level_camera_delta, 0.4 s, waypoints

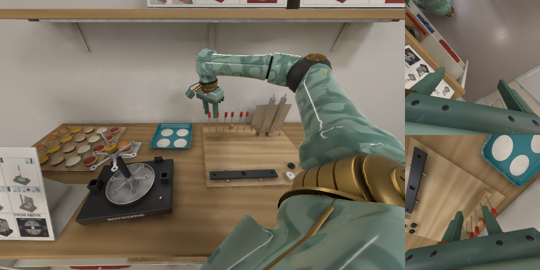R 39 313 530, 12 98 13, -73 0 68, 40. L -716 183 -168, 0 100 0, -76 0 -65, 110. Base. Head -40 40. Camera 1429, 0 64 77, 100 0 0

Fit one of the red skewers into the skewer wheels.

R494490537500516500488 L500500500 B500500500
